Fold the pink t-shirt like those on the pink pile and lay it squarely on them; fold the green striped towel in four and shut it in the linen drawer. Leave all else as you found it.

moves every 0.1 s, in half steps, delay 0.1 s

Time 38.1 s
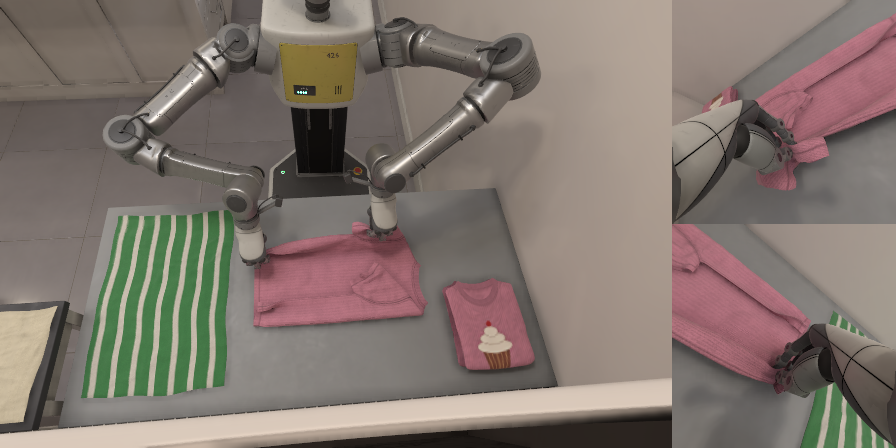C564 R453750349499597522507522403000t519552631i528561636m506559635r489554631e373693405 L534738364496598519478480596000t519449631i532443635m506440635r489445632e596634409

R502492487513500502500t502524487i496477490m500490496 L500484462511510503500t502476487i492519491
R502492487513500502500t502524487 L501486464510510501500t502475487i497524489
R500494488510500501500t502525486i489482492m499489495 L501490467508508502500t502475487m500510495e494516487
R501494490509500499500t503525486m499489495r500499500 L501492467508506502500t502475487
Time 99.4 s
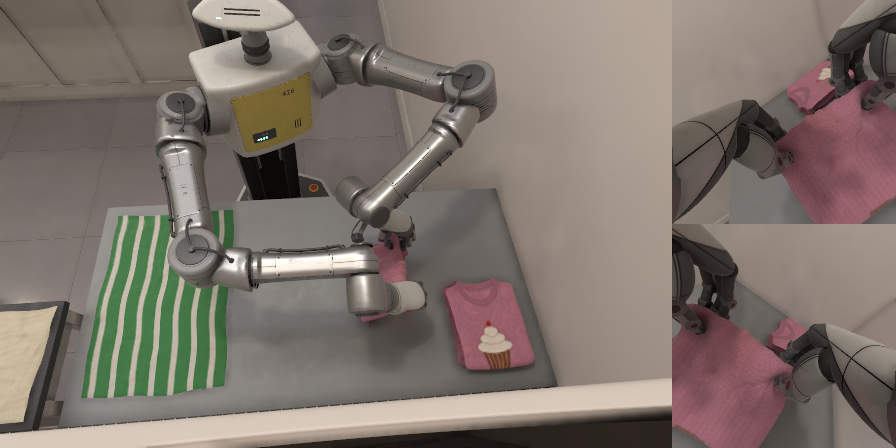C564 R547728311504600509599495513007t518543632i526566635m507568635r489564633e434677318 L545727346505599491400505503006t518457632i523434635m506434635r488437632e576644401

R496454500t503527487 L498454501501500497500t503472486
R496454500501500497500t503527487 L498454501500502496500t503472486
R497450499501500497500t503527487 L497452499t503472486
R499448498501502497500t503527487 L501448497501504497500t503472486
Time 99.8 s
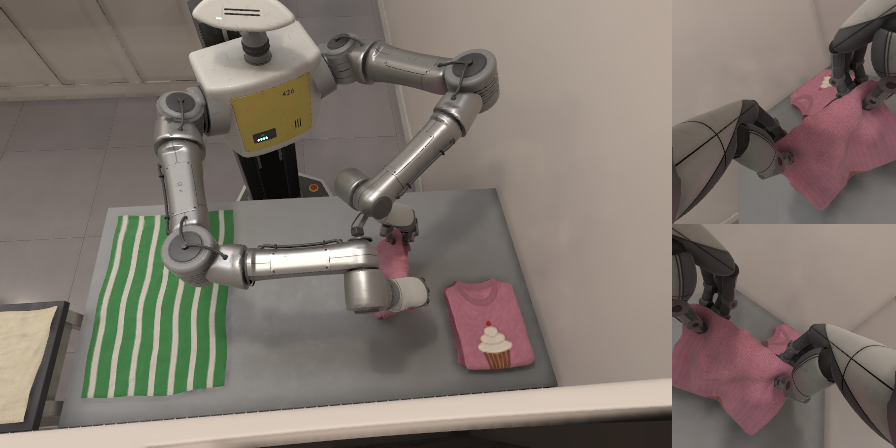C564 R546719310505599510599493513007t518543632i526566635m507568635r489564633e433674318 L545719346507599491400507504006t518457632i523434635m506434635r488437632e575639403

R501446495501504497500t503527487e505476504 L509446495501506497500t503472486
R503444493502504496500t503527487e506470506 L513444494500506496500t503472486
R504446491502506496500t503527487e506474506 L516446492498508497500t503472486
R504448488501508495500t503527487e505482504 L519450489500508496500t503472486
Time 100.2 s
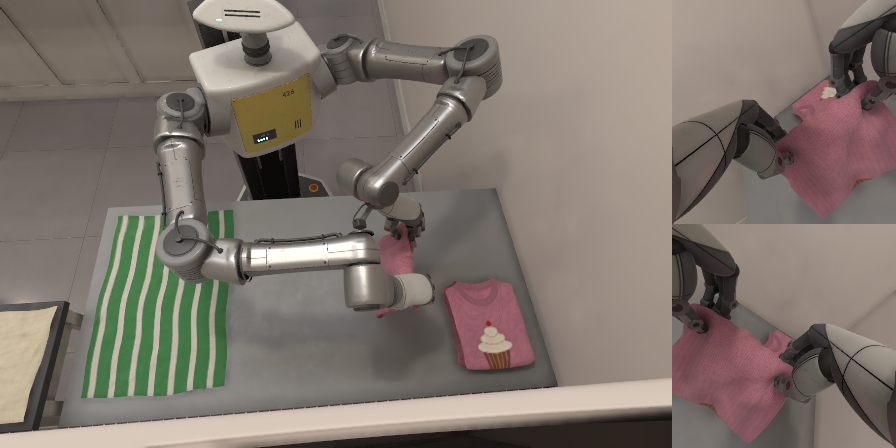C564 R547708309508599511599491511007t518543632i526566635m507568635r489564633e433668318 L547708345508599491401509508006t518457632i523434635m506434635r488437632e575634407

R504460488501508495500t503527487 L522460486500510496500t503472486
R505470485501510495500t503527487 L521472485499510494500t503472486
R507480484501510495500t503527487 L526480484499512494500t503472486
R509484485501512495500t503527487 L529486482499512494500t503472486
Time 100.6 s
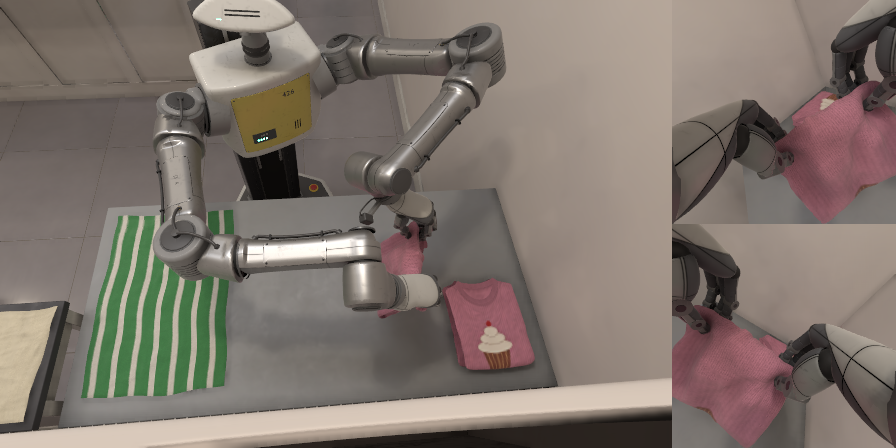C564 R549701305512599511599487504007t518543632i527566635m507568635r489564633e433665319 L552701341511599490402512515006t518456632i523434635m506434635r488437632e576630412

R514488484501512495500t503527487 L534488479499514494500t503472486
R515490482499514494500t503527487 L537490475499514494500t503472486
R515492479499516494500t503527487 L541490475499514494500t503472487
R516492481500516493500t503527487 L542492472500516493500t503473487
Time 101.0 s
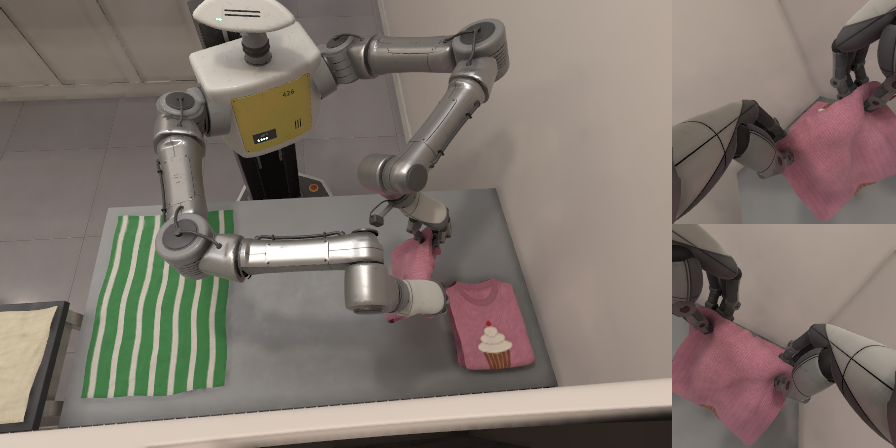C564 R552699302517598510599484495007t518543632i527566635m507568635r489565633e434664319 L559699336514598489404516524006t518456632i523434635m506434635r488437632e578630414

R518492480500516493500t503527487 L543494474499516491500t503473487i499521492
R518494480498516492500t503527487 L543496474498516492500t503473486
R517496482499516494500t503527487 L541496475499514494500t503473486
R517496485499516494500t503527487r500497499 L537496475499514494500t503472486m500510496
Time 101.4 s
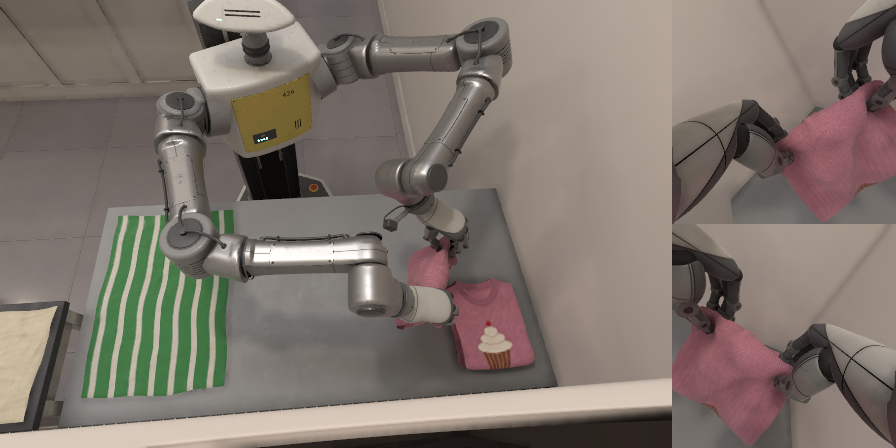C564 R556698297522597508597479484007t518543632i527566635m507568635r489564633e436664320 L568698330517598487409521535006t518456632i524434635m506434635r488437632e581631417

R515496486499514494500t503527487 L533496477499514494500t503472486
R511498487499512494500t503527487 L531496481499512494500t503472486
R506498491500508496500t503527487 L519498489t503472486
Rt503527487 Lt503472486r501503500
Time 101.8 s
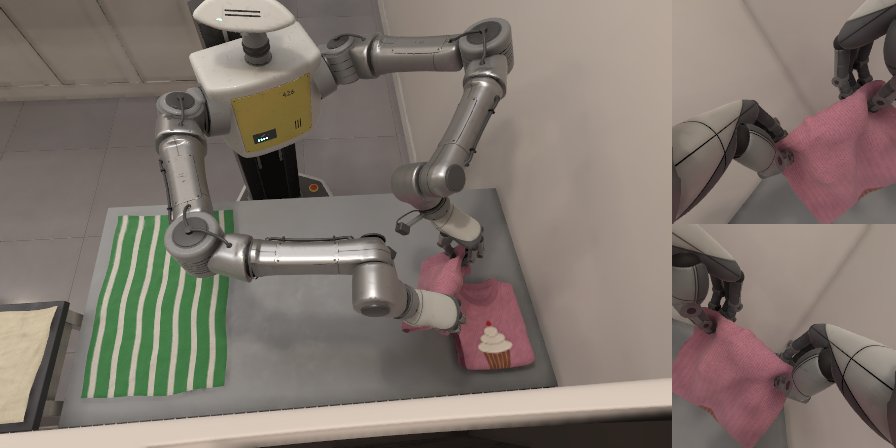C564 R560697294526596505594476475007t518544632i527566635m507568635r489564633e438664320 L575697326519597485413524543006t518456632i524434635m506434635r488437632e583632419

Rt503527487r500497499 Lt503472487
Rt503527487 Lt503472486
Rt503527487 Lt503472486r500503499
Rt503527487 Lt503472486
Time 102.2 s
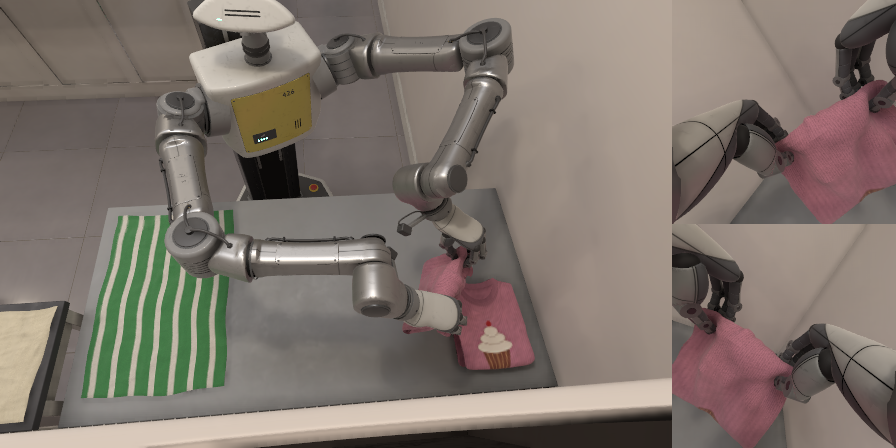C564 R560697293527596505594475475007t518544632i527566635m507568635r489564633e438665320 L576697326520597485413524543006t518456632i524434635m506433635r489437632e583633419

Rt503527487 Lt503472486
R497498502t503527487 Lt503472486
Rt503527487 Lt503472486
Rt503527487 Lt503472486
